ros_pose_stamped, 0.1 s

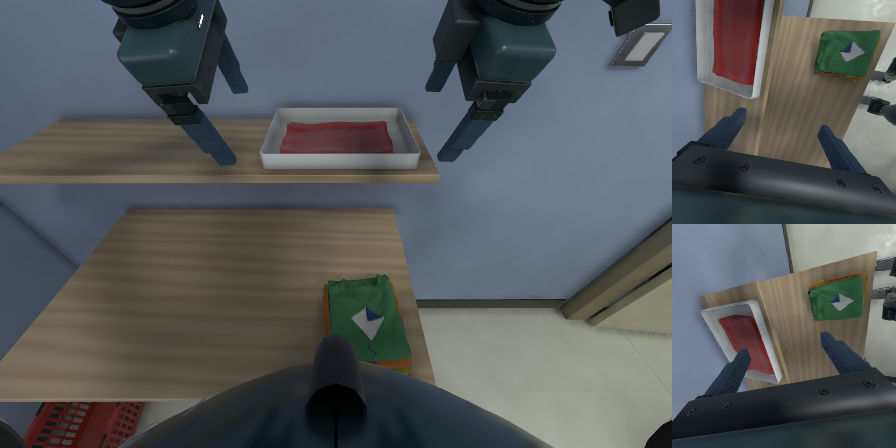R 429 -130 1302, 41 7 -91, -91 -1 -41, 98. L 426 128 1300, 41 -8 -91, -91 0 -41, 100. Base. Head 0 45. Camera 111 0 1433, 71 0 -71, 0 -100 0
right_pose: {position: {x: 0.4293, y: -0.1305, z: 1.3019}, orientation: {x: -0.698, y: 0.684, z: -0.125, w: 0.172}}
right_gripper: {position: 0.0982}
left_pose: {position: {x: 0.4261, y: 0.1275, z: 1.3003}, orientation: {x: -0.684, y: 0.698, z: -0.175, w: 0.121}}
left_gripper: {position: 0.1003}
base: {forward: 0.0000, left: 0.0000, turn_left: 0.000}
head: {pan: 0.000, tilt: 0.786}

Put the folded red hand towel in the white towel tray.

finished: true
